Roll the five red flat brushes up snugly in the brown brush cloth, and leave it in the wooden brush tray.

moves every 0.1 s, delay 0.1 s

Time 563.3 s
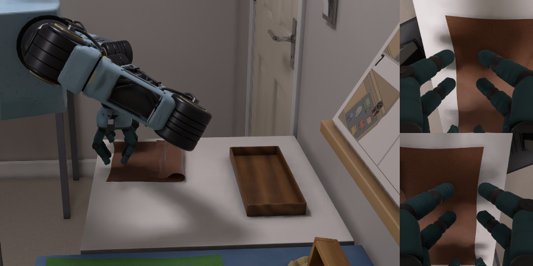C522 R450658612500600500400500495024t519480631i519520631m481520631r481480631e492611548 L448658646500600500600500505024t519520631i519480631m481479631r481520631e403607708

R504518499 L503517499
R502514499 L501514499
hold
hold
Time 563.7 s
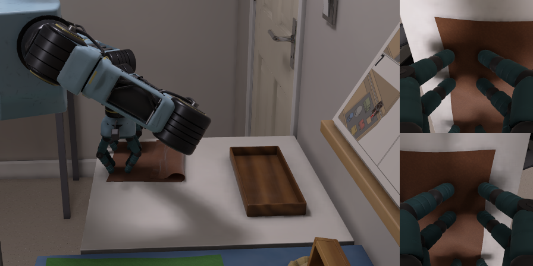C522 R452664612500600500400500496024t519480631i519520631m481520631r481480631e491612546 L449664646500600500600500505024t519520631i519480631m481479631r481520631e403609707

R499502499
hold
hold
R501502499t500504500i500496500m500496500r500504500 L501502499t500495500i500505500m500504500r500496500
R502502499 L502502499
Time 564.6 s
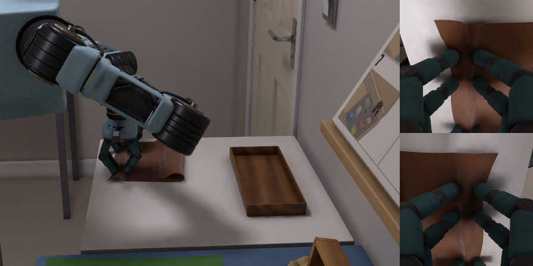C522 R452664612500600500400500496016t519484631i519516631m481516631r481484631e491612546 L450665646500600500600500505015t519515631i519484631m481483631r481516631e404609707

R503502499t500504501i500496501m500496501r500504501 L503502500t500495500i500504500m500504500r500496500
R503502499t500504501r500504501 L503502500t500495500i500504500r500496500
R503502500t500504500i500496500m500496500r500504500 L503502500m500503500r500496500
R504501500t500505500i500495500m500495500r500505500 L504500500t500495500i500499500m500503500r500496500
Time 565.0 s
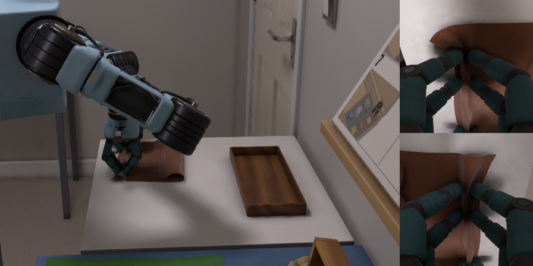C522 R453664612500600500400500496007t519489631i519512631m481512631r481488631e491612545 L451665646500600501600500505005t519509631i519489630m481487630r481511631e404609706

R506492500t500505500i500495500m500495500r500505500 L506492500t500495500r500496500
R509481500t500505500i500496500m500496500r500505500 L509481500t500495500m500504500r500495500
R515466500t500506500i500495500m500495500r500505500 L515465500t500495500m500499500r500500499
R521455500t500507499i500494499m500494499r500506499 L520454500t500497499i500505499m500506498r500493498
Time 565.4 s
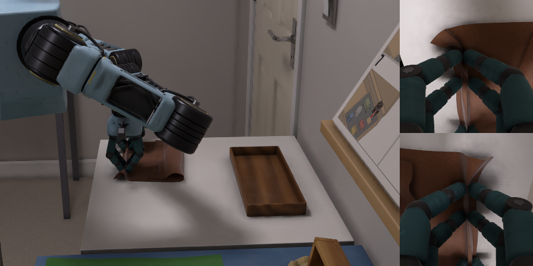C522 R456662612500600500400500496000t519493632i519509632m481509632r481492632e492611545 L453662647500600500600500505000t519503631i519487631m481487631r481510632e405609706

R529451500i500493499m500493499r500507499 L529450500t500491495i500516494m500516493r500484492
R537452501t500503499i500497499m500492499 L537451500t500486492i500524489m500525488r500476488
R545459501t500508496i500490496m500491496r500509496 L546458501t500485491i500525487m500526487r500475486e537475490
R552466501t500515493i500480490m500481490r500519490 L552465501e538471489
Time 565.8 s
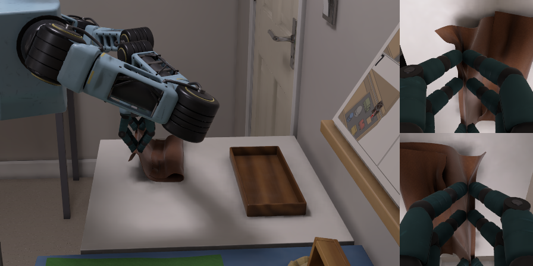C522 R465647612500600500400500496000t519494633i519510633m481508633r481493633e495604544 L462647647500600500600500505000t519503631i519488631m481490631r481506630e413604705

R557477501t500520489i500472484m500473484r500527483 L558476502
R560486501t500521488i500471483m500472483r500528482 L561486502
R562498502 L562498502
R561509502r500528483 L561509502
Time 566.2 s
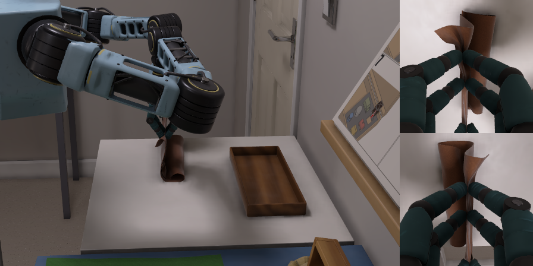C522 R482640613499600500400499496000t519494633i519509633m481508633r481493633e498598540 L480640648499600500600501505000t519503631i519488631m481490631r481506630e425597701

R558520502 L558521502
R553531501 L553531502
R545541500 L545541502
R536547500 L536548502
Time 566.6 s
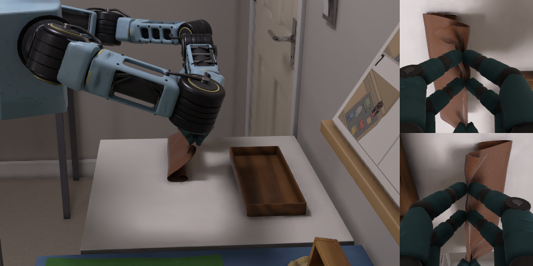C522 R498645614499600500400499496000t519494633i519509633m481508632r481493633e498597538 L496644648499600500600501505000t519503631i519488631m481490631r481506630e434596692

R524547500 L524548502
R514542500 L514543502
R506529500 L506530502
hold
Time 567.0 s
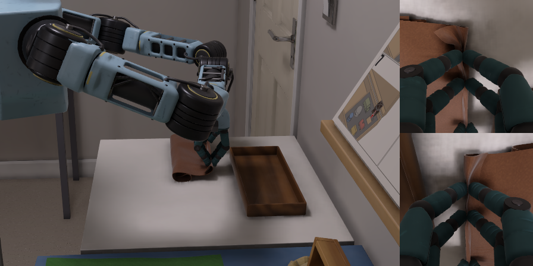C522 R508658614499600500400499496000t519494633i519509633m481508633r481493633e497601538 L506658649499600500600501505000t519503631i519488631m481490631r481506630e438599684

hold
hold
hold
hold
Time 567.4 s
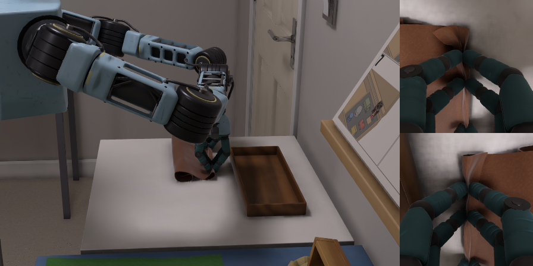C522 R509663614500600500400500496000t519494633i519509633m481508633r481493633e496602539 L507662649500600500600500505000t519503631i519488631m481490631r481506630e438601683

L499500500
hold
hold
hold
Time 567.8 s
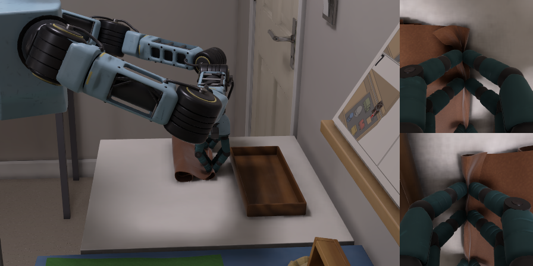C522 R509663614500600500400500496000t519494633i519509633m481508633r481493633e496602539 L507663649500600500600500505000t519503631i519488631m481490631r481506630e438601683

hold
hold
R496496500t500521489m500473484 L503499500m500522488r500478487
R494492500t500510493i500482490m500484490r500516490 L508499500t500492495i500517492m500516492r500485492
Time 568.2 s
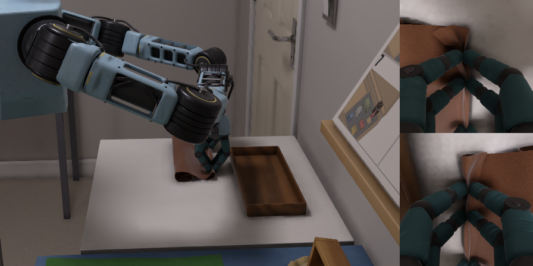C522 R509663614500600500400500496000t519494633i519509633m481508633r481493633e496602539 L507663649500600500600500505000t519503631i519488631m481490631r481506630e438601683

R492489500t500487499i500508498m500509498r500490498 L512498500t500507499i500502498m500501498r500502498
R492487499t500472499i500528499m500529499r500470499 L512496500t500518500i500490500m500489500r500515500
R493485499t500468499i500533499m500533499r500465499 L509488501t500520501i500487501m500486501r500518501
R495483500t500475499i500527500 L504478503m500486502
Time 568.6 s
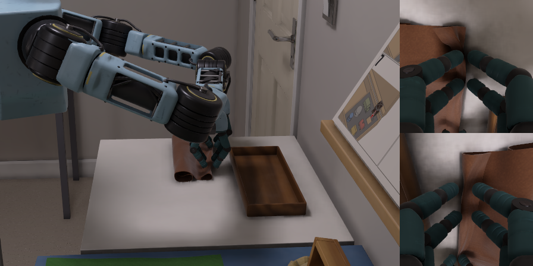C522 R507659614500600500400500496027t519478632i519521632m481520632r481480632e496602538 L510662649500600500600500505010t519513631i519486630m481487630r481512630e440600680

R494479503t500488499i500513499m500514499r500486499 L497467511t500507500i500493501m500492501r500508501
R490476508 L491459521t500501500m500497500
R482478516m500501500r500499500 L485457535
R475484523 L480459545
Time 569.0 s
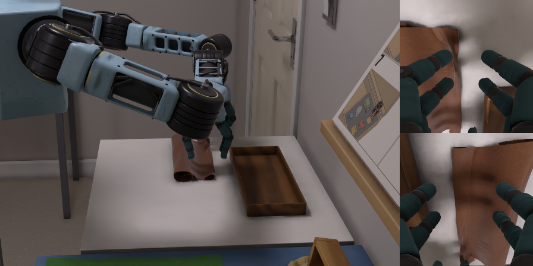C522 R505653615500600500400500496063t519460631i519540631m481540631r481460631e497600538 L510653653500600500600500505030t519523631i519477631m481477631r481523631e440596683

R469492528 L477462552
R466499530 L476465555
R467503528 L476467555
R470504526 L478469552
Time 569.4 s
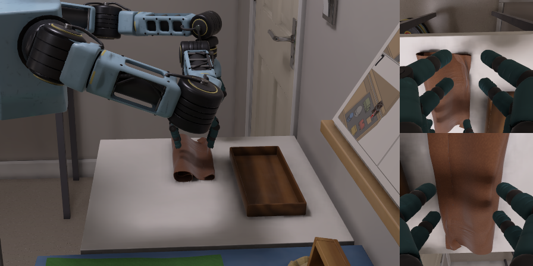C522 R496651623500600500400500496064t519460631i519540631m481540631r481460631e497600546 L503641668501600500600499505030t519523631i519477631m481477631r481523631e433592695

R476504521 L480474544
R481503516e497500519 L484478535
R487502510 L490486522
L494492512
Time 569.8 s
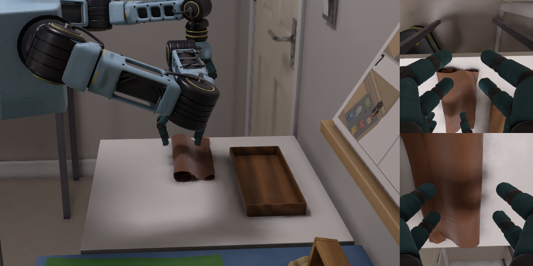C522 R488652630500600500400500496064t519460631i519540631m481540631r481460631e496602553 L498633682500600500600500505030t519523631i519477631m481477631r481523631e425588703

hold
hold
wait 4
R500499498
hold
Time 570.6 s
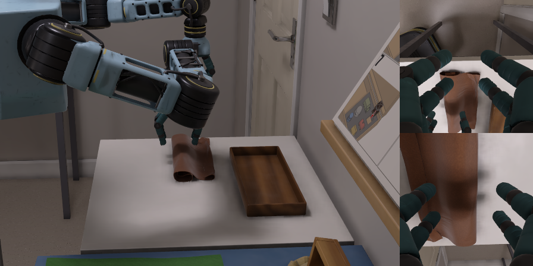C522 R487652631500600500400500496064t519460631i519540631m481540631r481460631e496601555 L497632684500600500600500505030t519523631i519477631m481477631r481523631e424587704

hold
hold
hold
R503510499
R505520500
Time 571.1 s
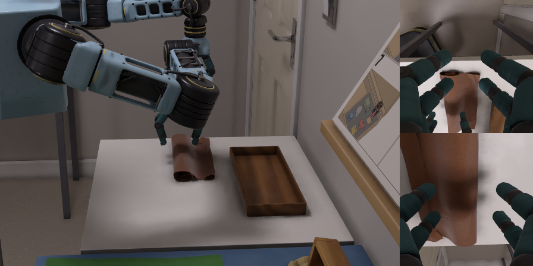C522 R487652631500600500400500496064t519460631i519540631m481540631r481460631e496601555 L497632684500600500600500505030t519523631i519477631m481477631r481523631e424587704

R505528499
R503530500
R501526499
R500521499
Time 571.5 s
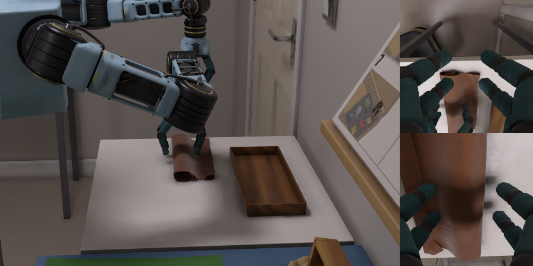C522 R489660631500600500400500496064t519460631i519540631m481540631r481460631e495604554 L497632684500600500600500505030t519523631i519477631m481477631r481523631e424587704

R500513499
hold
hold
hold
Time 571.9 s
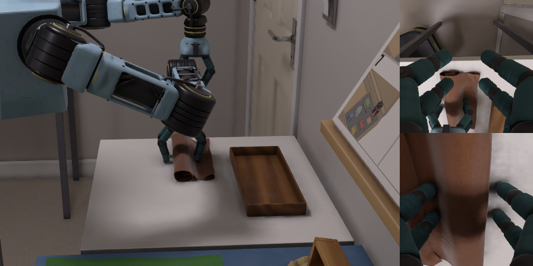C522 R489664631500600500400500496064t519460631i519540631m481540631r481460631e494606554 L497632684500600500600500505030t519523631i519477631m481477631r481523631e424587704

hold
L500500499
Rt500510500i500490500m500490500r500510500
Rt500512500i500488500m500488500r500512500
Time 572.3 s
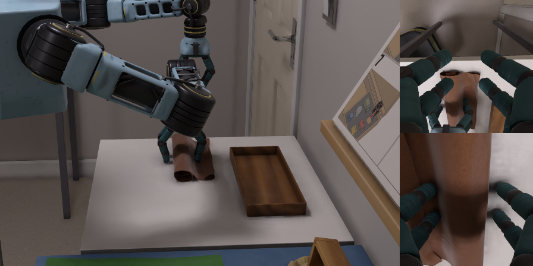C522 R489664631500600500400500496063t519460631i519540631m481540631r481460631e494606554 L497632684500600500600500505030t519523631i519477631m481477631r481523631e424587704

Rt500512500i500488500m500488500r500512500
Rt500512500i500488500m500488500r500512500
Rt500512500i500488500m500488500r500512500
Rt500512500i500488500m500488500r500512500
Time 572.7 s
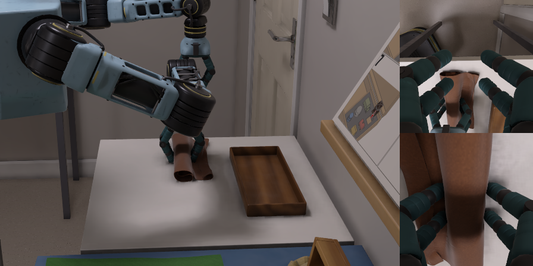C522 R489664631501600500400501496038t519473631i519527631m481528631r481473631e494606555 L497632684500600500600500505030t519523631i519477631m481477631r481523631e424587704

Rt500501500i500496500
Rt500505499i500493498m500493498r500507498
Rt500509497i500487496m500488496r500512496
Rt500512497i500484495m500484495r500516495
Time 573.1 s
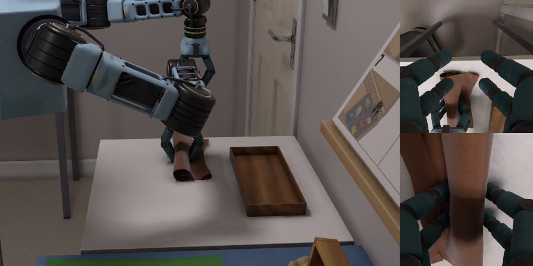C522 R489664631500600500400500496027t519478631i519522631m481522632r481478631e494605555 L497632684500600500600500505030t519523631i519477631m481477631r481523631e424587704

Rm500485495
Ri500488496m500489496
Rt500507498m500490496r500511496
hold
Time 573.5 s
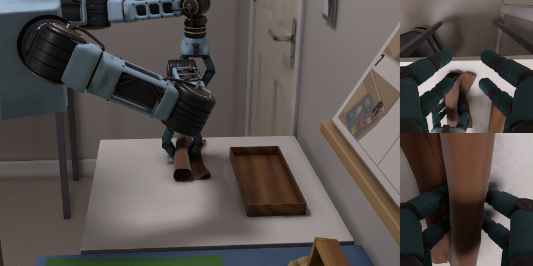C522 R489664631500600500400500496015t519484630i519515630m481515630r481484630e494606554 L497632684500600500600500505030t519523631i519477631m481477631r481523631e424587704

hold
R499491499
R499480498
R500465497
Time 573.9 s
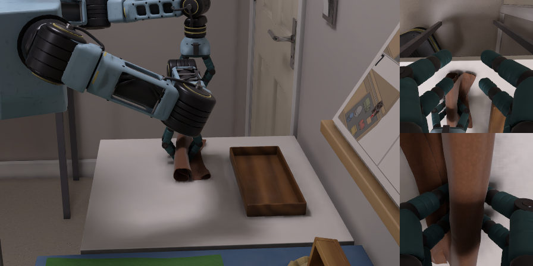C522 R489664631500600500400500496014t519484630i519514629m481514629r481484630e494606554 L497632684500600500600500505030t519523631i519477631m481477631r481523631e424587704

R501456493m500491497
R506457482500499500500
R513464471t500507498
R519477459499498500500
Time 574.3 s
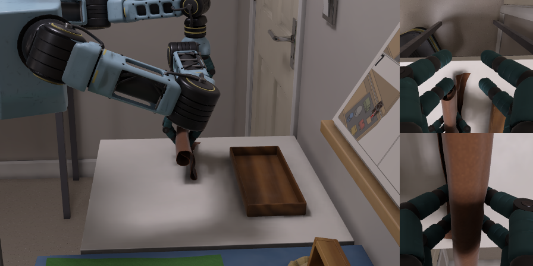C522 R490653629500600501400500496012t519484630i519513629m481514629r481485630e496602553 L497632684500600500600500505030t519523631i519477631m481477631r481523631e424587704

R522488452i500492497
R523496448
R523500447m500491497
R524501447500499500500
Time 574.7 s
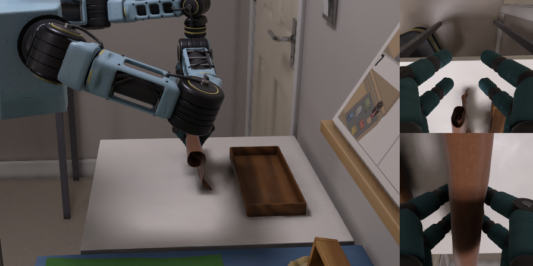C522 R497648614500600500400500494012t519484630i519513629m481514629r481485630e498599540 L497632684500600500600500505030t519523631i519477631m481477631r481523631e424587704

R523501449500498500500
R520501455
R516501462i500491497
R511501475
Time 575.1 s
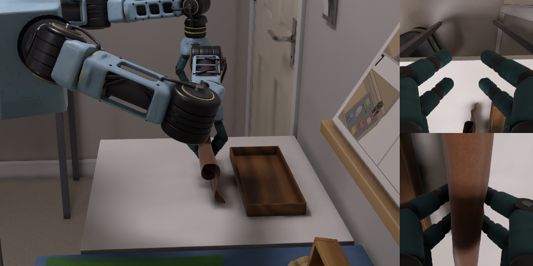C522 R504648599500600501400500492012t519484630i519513629m481513629r481485630e496597524 L497632683500600500600500505030t519523631i519477631m481477631r481523631e424587704

Rr500511496
hold
R500499498499500500500
Rt500507498
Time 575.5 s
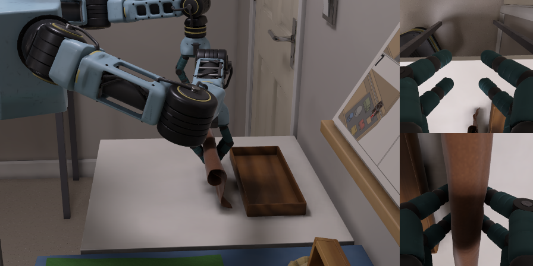C522 R507649595500600500400500492012t519485630i519513629m481513629r481485630e494596519 L497632683500600500600500505030t519523631i519477631m481477631r481523631e424587704

hold
hold
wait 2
R507504500
R515508501
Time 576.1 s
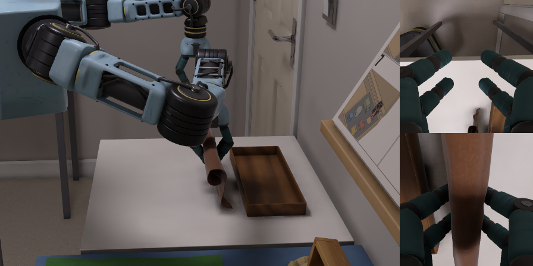C522 R507648594500600500400500492012t519485630i519513629m481513629r481485630e494595519 L497632684500600500600500505030t519523631i519477631m481477631r481523631e424587704

R524513501
R529514502
R533512502
R534509502
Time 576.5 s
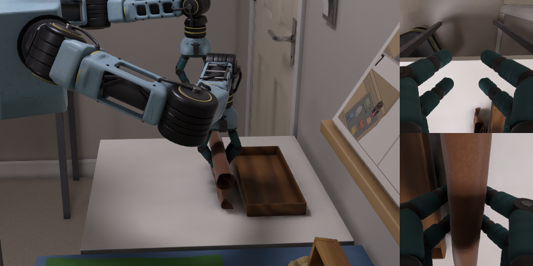C522 R513652595499600499400499492012t519485630i519513629m481513629r481485630e495596521 L497632684500600500600500505030t519523631i519477631m481477631r481523631e424587704

R535507502
R535507502
R534510502
R533514503e504501517
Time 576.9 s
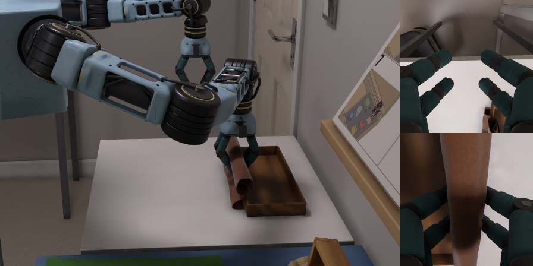C522 R524655596499600499400499492012t519485630i519513629m481513629r481486630e496597525 L497632684500600500600500505030t519523631i519477631m481477631r481523631e424587704

R530518502e504501518
R528519502
R526516502
R525510501
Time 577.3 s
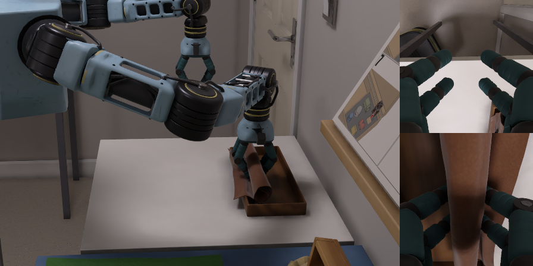C522 R534660597499600499400499492012t519485630i519513629m481513629r481486630e497597530 L497632684500600500600500505030t519523631i519477631m481477631r481523631e424587704

R521505501
R516502501t500508497m500490497
R510501501r500510497
R505501500
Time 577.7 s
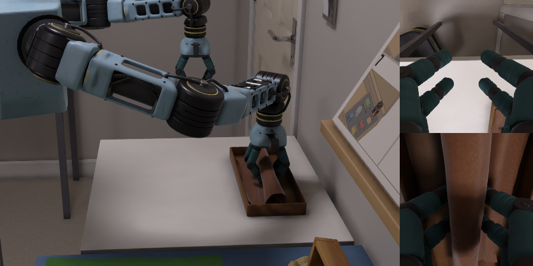C522 R541662597499600500400499492012t519485631i519513629m481513629r481486629e497598535 L497632684500600500600500505030t519523631i519477631m481477631r481523631e424587704

hold
hold
hold
hold
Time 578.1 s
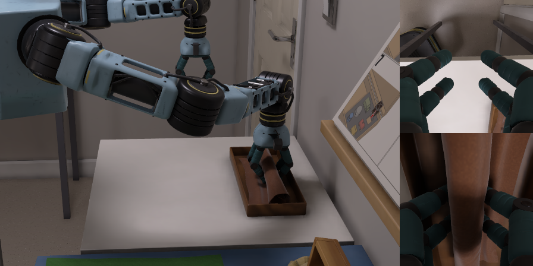C522 R542662597500600500400500492011t519485630i519513629m481514630r481487629e498598536 L497632684500600500600500505030t519523631i519477631m481477631r481523631e424587704

hold
R497500499t500506498i500493497m500492497r500507497
R496500499t500496500i500503500m500502500r500497500
R494500499t500485501i500517502m500516502r500483502
R493500499t500480501i500522502m500521502r500478502
R492499499i500521501m500520501r500479501
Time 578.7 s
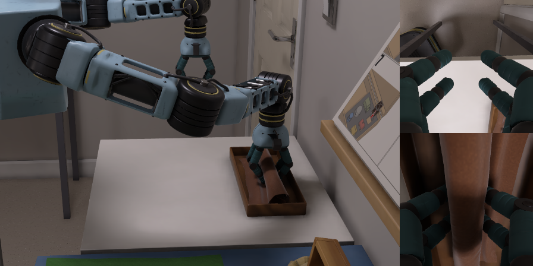C522 R542663597500600500400500492018t519481630i519516630m481516630r481484630e498598535 L497632684500600500600500505030t519523631i519477631m481477631r481523631e424587704

R492499499i500512500m500512500r500488500
R492499499i500505500m500505500r500495500
R492498499m500501500r500499500
R491493499
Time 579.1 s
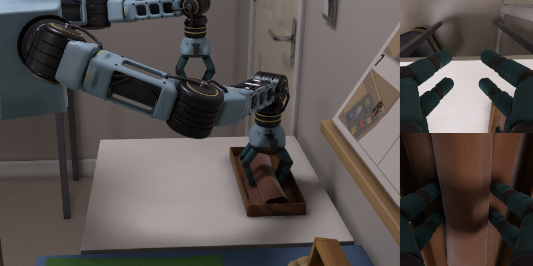C522 R540663597500600500400500492054t519465631i519535631m481535631r481465631e497598534 L497632684500600500600500505030t519523631i519477631m481477631r481523631e424587704

R490486499
R488481499
R486479499
R483480499
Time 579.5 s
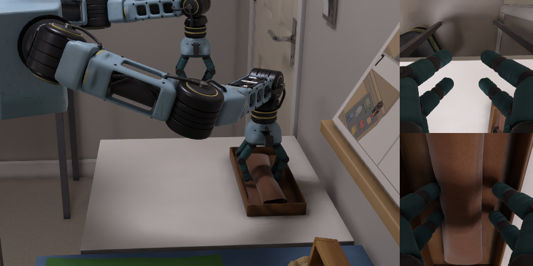C522 R537660597500600500400500492054t519465631i519535631m481535631r481465631e497597531 L497632684500600500600500505030t519523631i519477631m481477631r481523631e424587704

R480482499
R479485498
R478486498
R478484498
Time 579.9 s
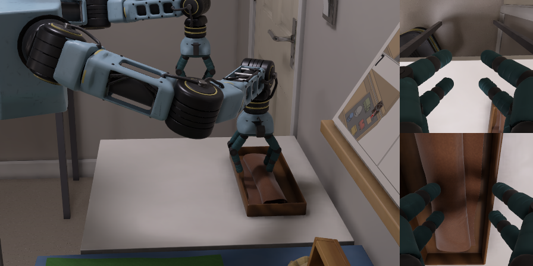C522 R533655597500600500400500492054t519465631i519535631m481535631r481465631e497596528 L497632684500600500600500505030t519523631i519477631m481477631r481523631e424587704

R477481498
R473474498
R467468497
R462463497
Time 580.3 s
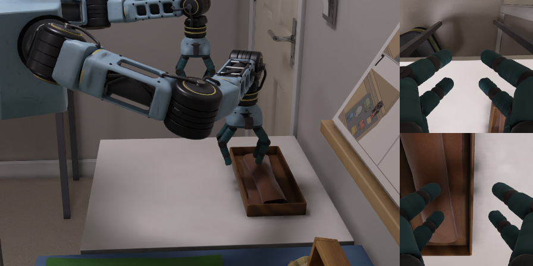C522 R525649596500600500400500492054t519465631i519535631m481535631r481465631e496594525 L497632684500600500600500505030t519523631i519477631m481477631r481523631e424587704

R461462496
R465465497
R472472497
R481482498
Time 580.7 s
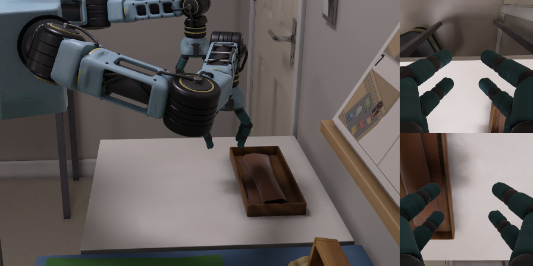C522 R514638595501600500400501492054t519465631i519535631m481535631r481465631e496591521 L497632684500600500600500505030t519523631i519477631m481477631r481523631e424587704

R489490499
hold
R498498500
hold
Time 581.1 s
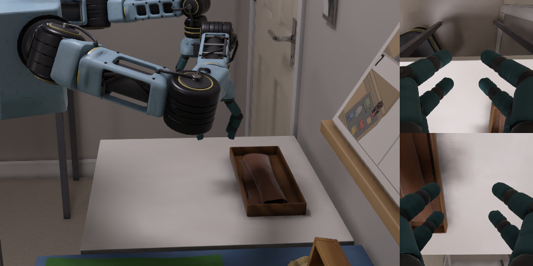C522 R509633594500600500400500492054t519465631i519535631m481535631r481465631e496590520 L497632684500600500600500505030t519523631i519477631m481477631r481523631e424587704

hold
hold
hold
R499499501
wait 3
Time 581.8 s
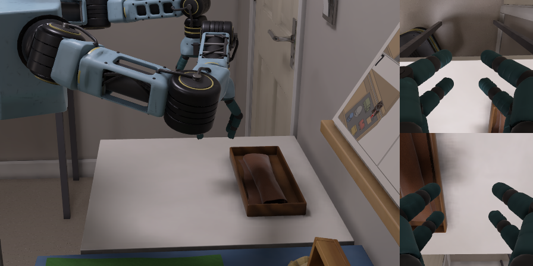C522 R509633595500600500400500492054t519465631i519535631m481535631r481465631e496590521 L497632684500600500600500505030t519523631i519477631m481477631r481523631e424587704

hold
hold
hold
hold
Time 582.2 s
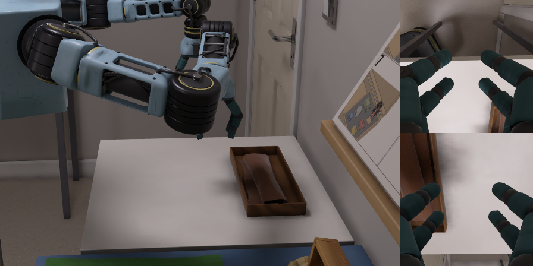C522 R509633595500600500400500492054t519465631i519535631m481535631r481465631e496590521 L497632684500600500600500505030t519523631i519477631m481477631r481523631e424587704

hold
hold
hold
hold
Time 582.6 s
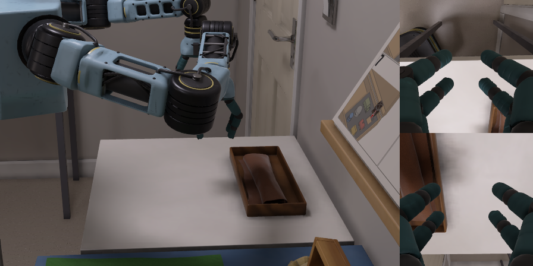C522 R509633595500600500400500492054t519465631i519535631m481535631r481465631e496590521 L497632684500600500600500505030t519523631i519477631m481477631r481523631e424587704

done
